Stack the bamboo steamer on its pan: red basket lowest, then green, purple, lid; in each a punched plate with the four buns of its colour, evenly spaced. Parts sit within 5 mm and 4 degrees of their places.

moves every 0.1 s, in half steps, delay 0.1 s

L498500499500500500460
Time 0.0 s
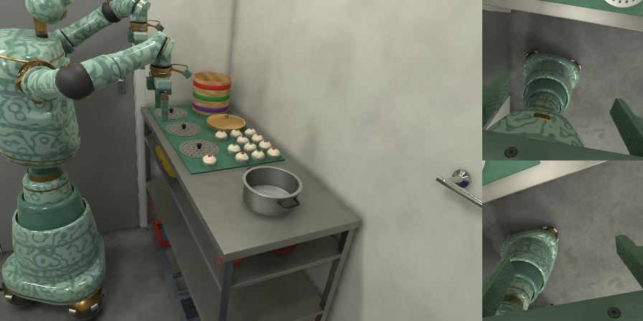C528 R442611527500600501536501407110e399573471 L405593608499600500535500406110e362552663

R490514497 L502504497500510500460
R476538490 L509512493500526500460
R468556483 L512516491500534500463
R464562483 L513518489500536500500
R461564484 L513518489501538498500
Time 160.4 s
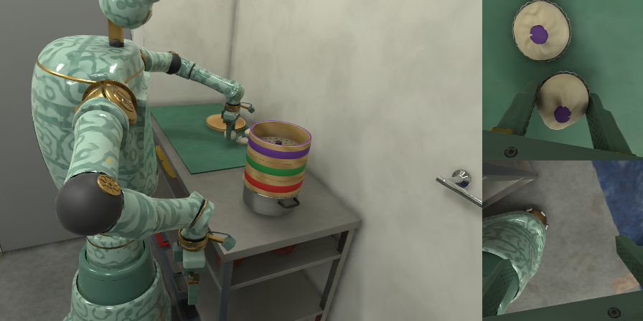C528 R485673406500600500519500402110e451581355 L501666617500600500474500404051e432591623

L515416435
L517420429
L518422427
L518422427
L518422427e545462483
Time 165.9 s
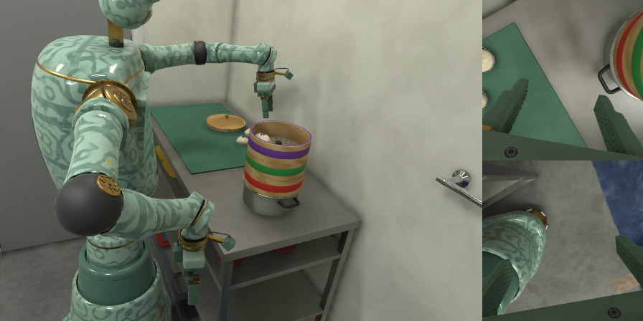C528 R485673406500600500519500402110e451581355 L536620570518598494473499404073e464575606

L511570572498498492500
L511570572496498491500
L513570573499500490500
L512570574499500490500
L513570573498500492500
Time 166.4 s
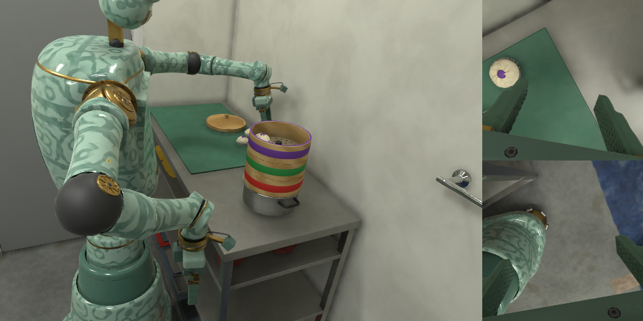C528 R485673406500600500519500402110e451581355 L539640591525596493474500404073e456587612

L513570573498500492500
L513568573499500490500
L512566570498498492500
L511562564498498492500
L509546547
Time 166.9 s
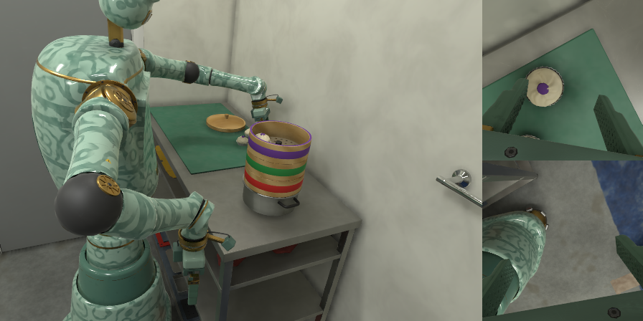C528 R485673406500600500519500402110e451581355 L542660611532594490474499404073e453597612

L504520521
L501502503501500498500
hold
L501498498
L502514497
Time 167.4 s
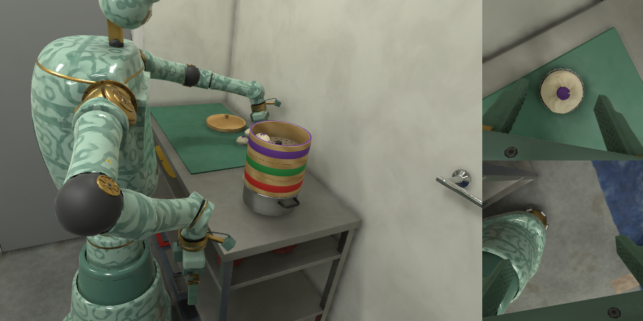C528 R485673406500600500519500402110e451581355 L542664616534594491474500404073e454600610

L504540493
L502554492
L502552497
L500538500
hold
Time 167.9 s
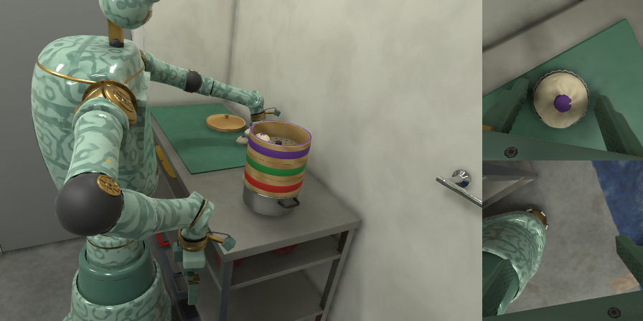C528 R485674406500600500519500402110e451581355 L543676614533594490474499404073e456605606

L498502499501500498500
hold
hold
L500498500500500500477
hold
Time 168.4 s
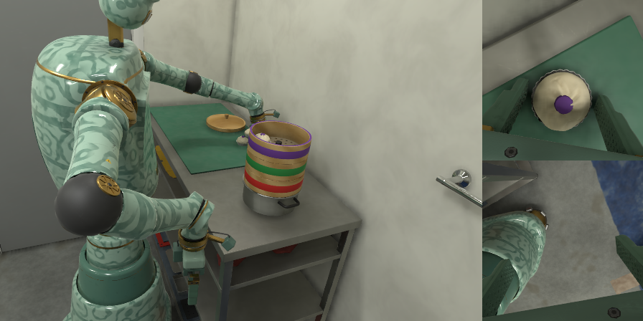C528 R485673406500600500519500402110e451581355 L543677614534594491474500404067e456606606

hold
hold
L499476497
L499438495
L496412484e483456532
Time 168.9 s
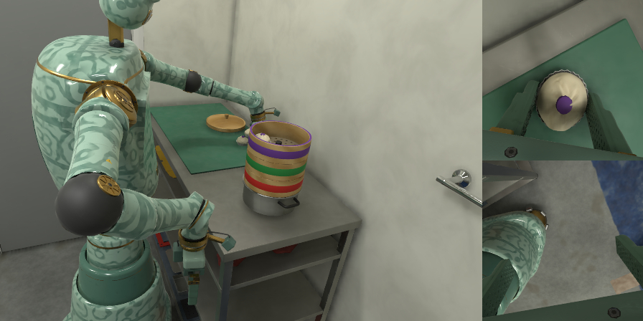C528 R485674406500600500519500402110e451581355 L543673614534594491474500404051e455605607

L493402468
L492406451
L494414436
L493420426
L490424422
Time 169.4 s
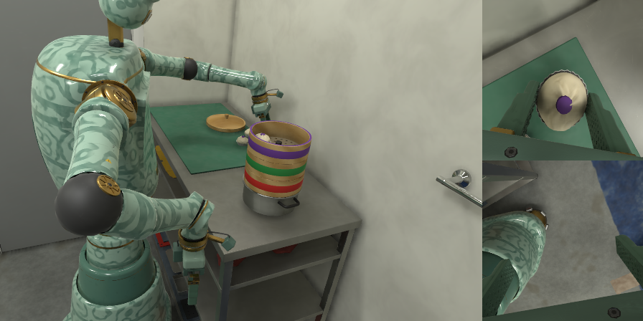C528 R485674406500600500519500402110e451581355 L542648602535593491474501403051e451594614

L491426420
L492426419497500501500
L491428418
L489428419
L492428419
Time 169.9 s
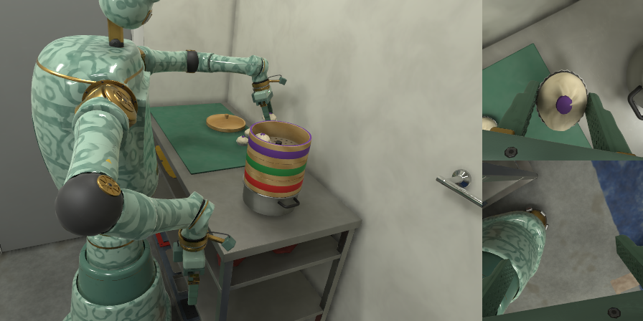C528 R485674406500600500519500402110e451581355 L540628580535593491474500403051e454586613

L494430415
L499436411
L505444410
L510452404
L517462401
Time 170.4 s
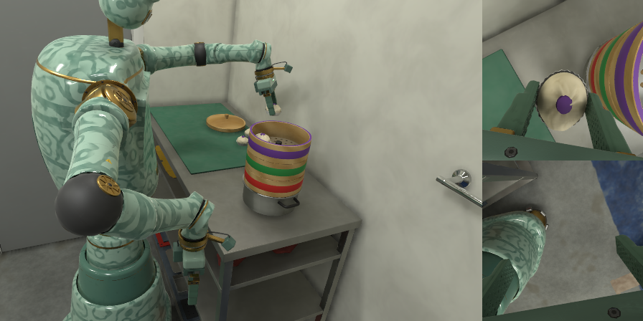C528 R485673406500600500519500402110e451581355 L540611556535593491474500403051e465576605

L525476399
L531486400
L535492402
L537498401
L535514405
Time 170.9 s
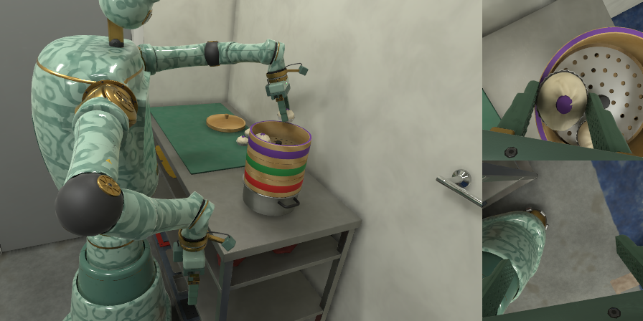C528 R485674406500600500519500402110e451581355 L549606528534594491474500403051e479570585

L533534413
L526556432
L516574461
L506566485
L501532498
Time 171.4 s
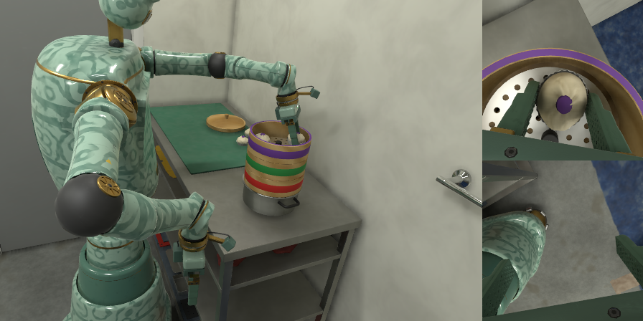C528 R485674406500600500519500402110e451581355 L556620510534594491474500403051e486575565

hold
hold
hold
L498510503
L497520505499502502500
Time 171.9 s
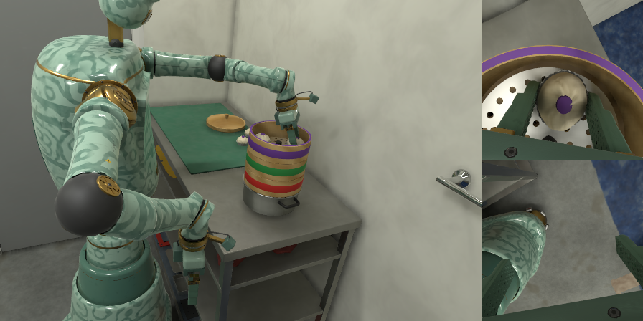C528 R485674406500600500519500402110e451581355 L556623510535593491474500403051e486578565

L498514503
hold
hold
L497498501500498500522
hold
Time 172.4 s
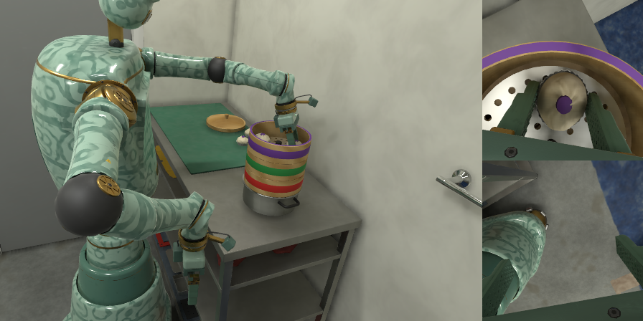C528 R485674406500600500519500402110e451581355 L556625510534594490473500404053e486580566

hold
L500500500
L500494500
L499460502
L498422503
L493404512
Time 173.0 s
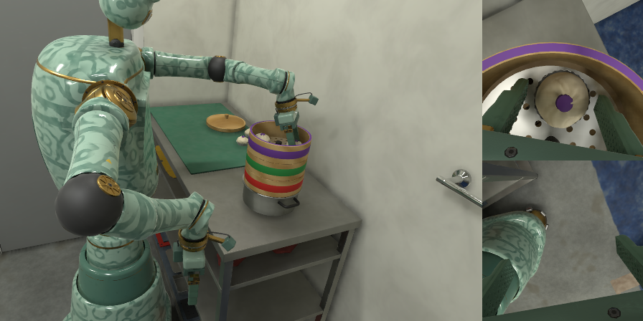C528 R485674406500600500519500402110e451581355 L556621510534594490474499403073e486577566

L487402522e490438517
L475416546
L463438566
L455468585
L454492594502500501500
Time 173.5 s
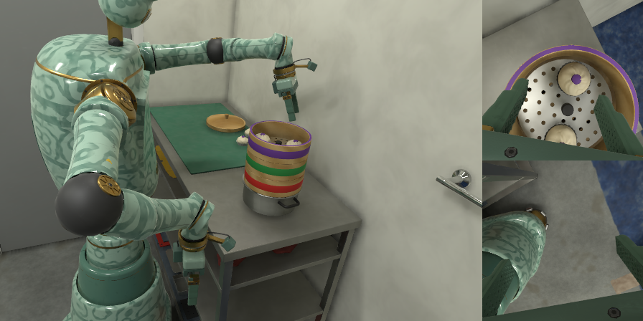C528 R485674406500600500519500402110e451580355 L551598520534593490474499403073e482564575

L457514596
L464526597
L471538597
L479548594
L487556590
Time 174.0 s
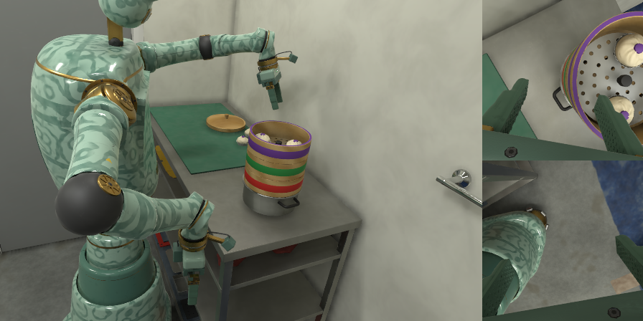C528 R485673406500600500519500402110e451580355 L540602546535593491474500403073e470568599

L494562585
L497566584
L498566582500500500500
L501566582
L501566582
